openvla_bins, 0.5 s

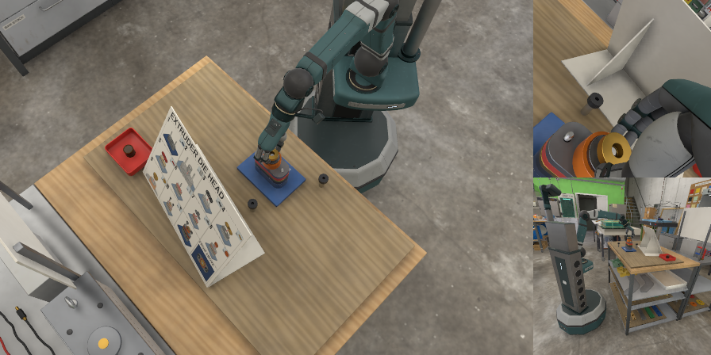R 15 -67 1305, 1 42 91, -69 66 -29, 31, tips 16 23 124, 21 69 125, 4 68 125. Base. Camera 2137, 1 -39 -92

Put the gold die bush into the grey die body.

129 131 128 128 128 128 42 128 128 128 128 128 128 128 128 128 128 128 128
